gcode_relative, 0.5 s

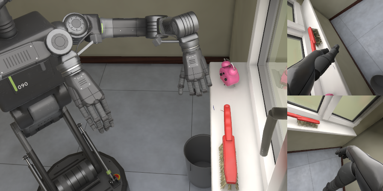R 431 73 205, 0 0 -100, 100 0 0, 96, tips 15 -12 123, 21 106 124, 4 106 125, -13 107 122, -28 104 102. L 440 445 85, -7 34 -94, -77 58 27, 0, tips 64 -95 79, 23 -81 105, 5 -84 111, -14 -79 106, -31 -69 91. Camera 1033 -142 867, -60 37 -70, 61 79 -10

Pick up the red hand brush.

T1 G91 G1 X0.3 Y-0.2 Z-0.1
T2 G91 G1 X23.6 Y-7.8 Z-3.1 A7.8 B6.8 C-18.0 S0.0
